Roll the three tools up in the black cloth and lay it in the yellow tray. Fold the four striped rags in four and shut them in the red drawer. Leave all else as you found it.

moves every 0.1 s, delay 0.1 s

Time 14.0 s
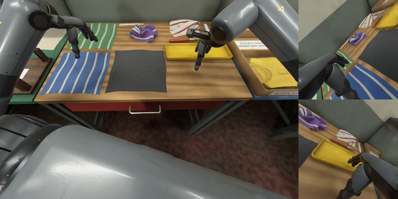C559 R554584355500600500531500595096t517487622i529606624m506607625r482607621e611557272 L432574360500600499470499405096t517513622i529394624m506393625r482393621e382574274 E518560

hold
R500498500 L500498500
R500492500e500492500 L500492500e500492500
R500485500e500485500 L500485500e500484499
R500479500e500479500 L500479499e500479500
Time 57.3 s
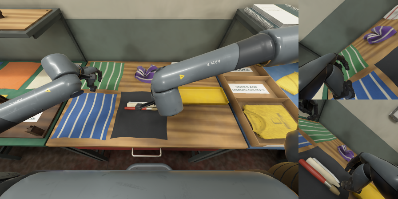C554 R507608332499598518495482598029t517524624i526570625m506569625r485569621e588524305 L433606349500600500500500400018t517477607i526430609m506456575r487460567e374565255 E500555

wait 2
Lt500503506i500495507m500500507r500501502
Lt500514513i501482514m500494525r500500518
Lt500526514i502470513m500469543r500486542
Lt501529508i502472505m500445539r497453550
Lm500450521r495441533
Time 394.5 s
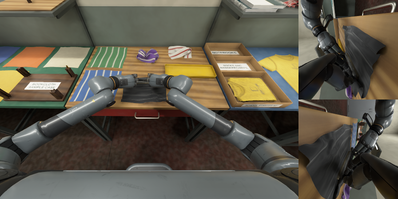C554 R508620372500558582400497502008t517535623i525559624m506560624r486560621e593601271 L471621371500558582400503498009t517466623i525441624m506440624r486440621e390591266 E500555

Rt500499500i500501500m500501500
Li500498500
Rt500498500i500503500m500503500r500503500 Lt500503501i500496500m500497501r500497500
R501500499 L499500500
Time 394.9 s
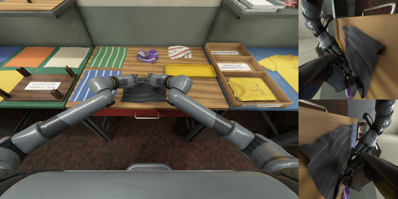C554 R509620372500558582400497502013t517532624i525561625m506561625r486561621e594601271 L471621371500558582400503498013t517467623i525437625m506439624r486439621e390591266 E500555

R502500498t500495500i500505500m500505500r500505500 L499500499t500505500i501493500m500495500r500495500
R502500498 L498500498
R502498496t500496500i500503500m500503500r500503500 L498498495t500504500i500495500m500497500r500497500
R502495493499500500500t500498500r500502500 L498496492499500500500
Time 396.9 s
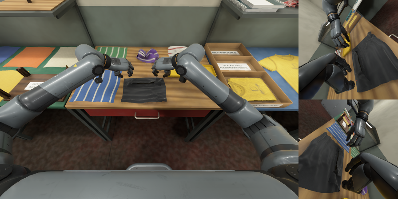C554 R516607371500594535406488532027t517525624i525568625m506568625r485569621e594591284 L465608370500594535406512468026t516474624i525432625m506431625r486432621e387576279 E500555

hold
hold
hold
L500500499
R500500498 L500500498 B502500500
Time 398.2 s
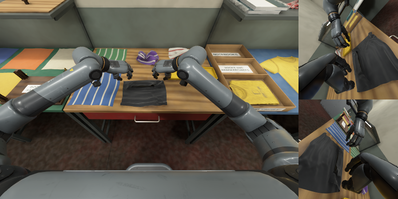C554 R515607365500594534406488532027t517525624i525568625m506568625r485569621e596592281 L465608364500594534406512468026t516474624i525432625m506431625r486432621e385576274 E500555

R500500485 L500500485 B515500500
R500500485 L500500485 B516500500
R500501485 L500500485 B516500500
R500500485 L500501484 B516500500
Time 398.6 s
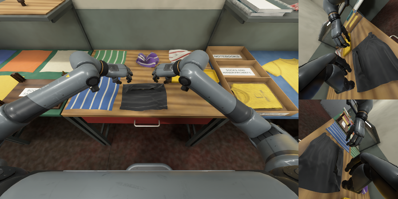C554 R516607358500594534406489532027t517525624i525568625m506568625r485569621e598593277 L465607357500594534406512468026t516474624i525432625m506431625r486432621e382575270 E500555

R500500484 L500500484 B516500500
R500499484 L500500484e493494489 B515500500
R500500485 L500500485 B515500501
R500500486 L500500486 B515500501
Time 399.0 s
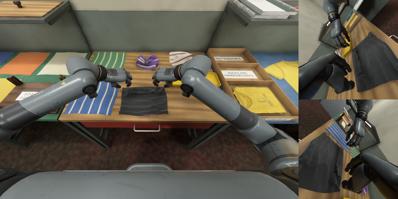C554 R516607351500594534406489532027t517525624i525568625m506568625r485569621e601594272 L465608350500594534406512468026t516474624i525432625m506431625r486432621e380573265 E500555

R500500487 L500500487 B514500500
R500500488 L500501488 B512500500
R500500488 L500500488 B511500500
R500499489 L500499490 B510500500
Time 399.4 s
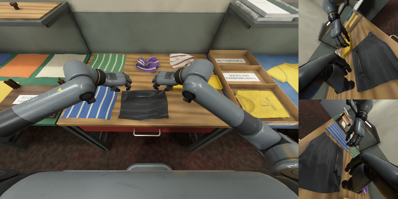C555 R516607345500594534406489532027t517525624i525568625m506568625r485569621e602594269 L465608344500594534406512468026t516474624i525432625m506431625r486432621e378572261 E500555

R500500492 L500500492 B508500500
R500500495 L500500494 B506500500
R500500495 L500500495 B505500500
L500500497
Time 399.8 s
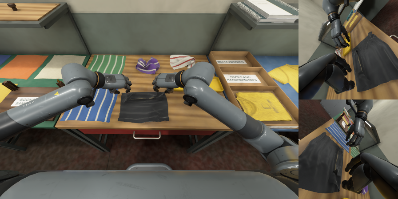C554 R516607342500594534406489532027t517525624i525568625m506568625r485569621e603595267 L465608341500594534406512468026t516474624i525432625m506431625r486432621e377571259 E500555

hold
hold
R500500499 L500500499
R500500496498499500500 L501500497498501500500t500501500r500499500
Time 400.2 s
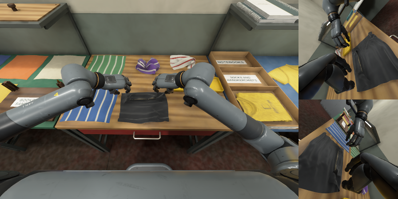C554 R516607342500594534406489532027t517525624i525568625m506568625r485569621e603595267 L465608341500594534406512468026t516474624i525432625m506431625r486432621e376571259 E500555

R500500493495497500500t500499500i500501500m500501500r500501500 L502500493495503500500t500502500i500499500m500499500
R501501488491495500500 L502501489491505501500r500499500
R501503484488494499500t500498500i500502500m500502500r500502500 L503502486488506501500i500498500m500498500r500499500
R500504481487493499500r500501500 L504503483487507501500m500499500r500499500
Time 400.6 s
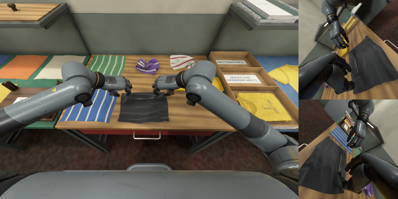C554 R516608337499597524404492528028t517525624i526569625m506569625r485570621e604593268 L466608337501597524404508472029t516476624i526431625m506431625r485431621e376569260 E500555

R501505479486493499500t500498500i500502500m500502500r500502500 L504504481486507501500t500502500i500498500m500498500r500498500
R501506476487493498500 L504506478487508501500m500499500
R500508474489492498500 L504508476489508502500
R500510475492492499500 L503510475493507502500
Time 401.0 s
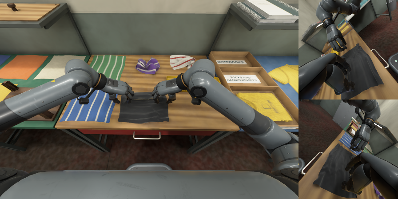C554 R516611327500600505402499519032t517523624i526571625m506571625r485572621e606591269 L468611327501600505402502482032t516478624i526429625m506429625r485429621e377567263 E500555

R500512477496493500500 L502511476496507501500
R500513479499494500500 L501513479499506500500
R499514482500495500500 L501513482500505500500
R499514486500496500500 L501514485500504500500
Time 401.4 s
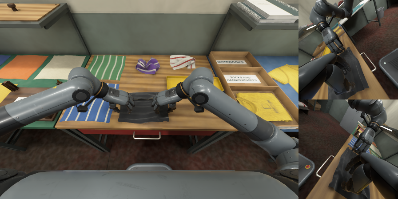C554 R516616317500600500400500508032t517523624i526571625m506571625r485572621e607592265 L469616317500600501400500492033t516478624i526429625m506429625r485429621e376567262 E500555

R500513489500497500500 L501514488500503500500
R500511492500498500500 L500511491500503500500
R500508495500499500500 L500508494
R500504497
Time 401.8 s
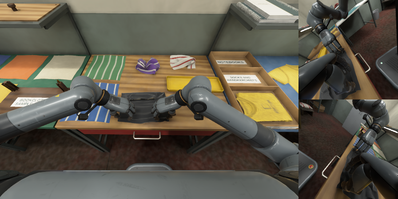C554 R516621312500600500400500504032t517523624i526571625m506571625r485572621e608593261 L469621312500600501400500497033t516478624i526429625m506429625r485429621e375568259 E500555

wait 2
L500500500
hold
R499502501 L500501500
R499503501 L500503500
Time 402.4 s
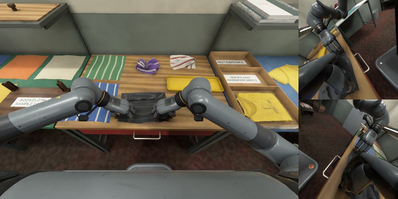C554 R516622312500600500400500504032t517523624i526571625m506571625r485572621e608593260 L469622312500600501400500497033t516478624i526429625m506429625r485429621e375568258 E500555

R500505501 L500505501
R500506501 L500507501
R500507502 L501507501
R499506502 L501507500
